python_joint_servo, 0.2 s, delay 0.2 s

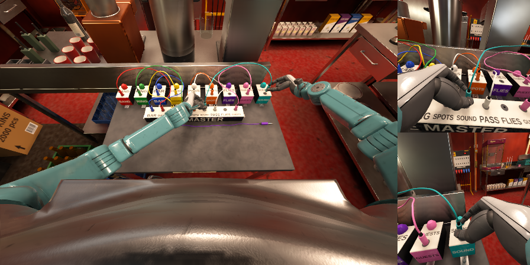R joints 48 48 -59 55 115 -19 5, 624 -372 113, 32 65 -69, 91 -41 4, 10, tips 15 30 124, 15 64 126, 7 44 69. L joints 31 15 -57 88 -6 -46 105, 527 -24 94, 28 -67 -68, -93 -35 -4, 11, tips 15 -29 125, 15 -65 126, 6 -45 70. Torso joints 454. Base. Head 0 62. Camera 92 0 611, 47 0 -88, 0 -100 0
right.servo_j([0.837, 0.843, -1.023, 0.961, 2.015, -0.339, 0.084])
right.gripper.move(0.010)
right.move_thumb(0.015, 0.030, 0.124)
right.move_index(0.015, 0.064, 0.126)
right.move_middle(0.007, 0.044, 0.069)
left.servo_j([0.548, 0.261, -0.997, 1.544, -0.109, -0.795, 1.838])
left.gripper.move(0.011)
left.move_thumb(0.015, -0.029, 0.125)
left.move_index(0.015, -0.065, 0.126)
left.move_middle(0.006, -0.045, 0.070)
torso.move(0.454)
base.move(0.000, 0.000, 0.000)
head.move(-0.001, 1.084)

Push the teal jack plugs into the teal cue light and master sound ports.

right.servo_j([0.973, 0.900, -1.231, 1.023, 1.960, -0.327, 0.287])
right.move_index(0.015, 0.064, 0.125)
right.move_middle(0.007, 0.044, 0.072)
left.servo_j([0.608, 0.270, -1.018, 1.580, -0.006, -0.887, 1.813])
left.move_middle(0.006, -0.045, 0.073)
head.move(-0.001, 1.081)
